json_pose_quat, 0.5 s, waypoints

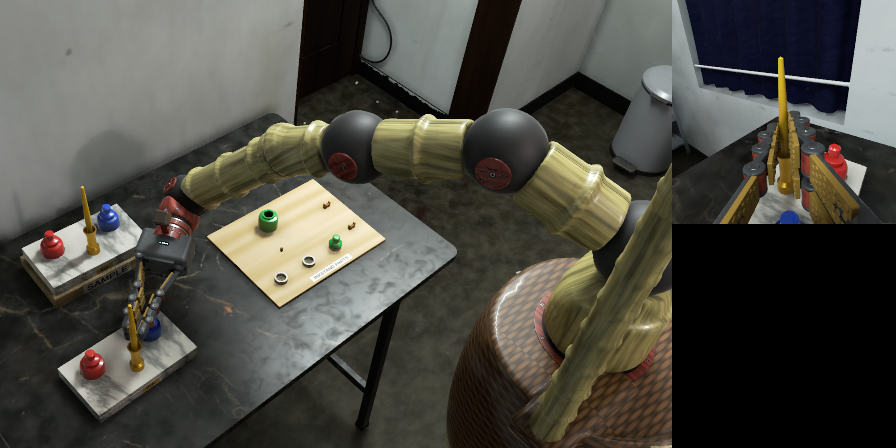R 531 509 867, -65 75 -13, 75 66 2, 10. Base. Camera -181 818 1899, 49 -50 -71, -63 -77 11
{"arm": {"position": [0.531, 0.509, 0.867], "rotation": [0.598, -0.306, -0.687, -0.278], "gripper": 0.010}, "base": [0.000, 0.000, 0.000]}

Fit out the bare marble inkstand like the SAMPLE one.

{"arm": {"position": [0.532, 0.508, 0.862], "rotation": [0.600, -0.307, -0.684, -0.280], "gripper": 0.007}}
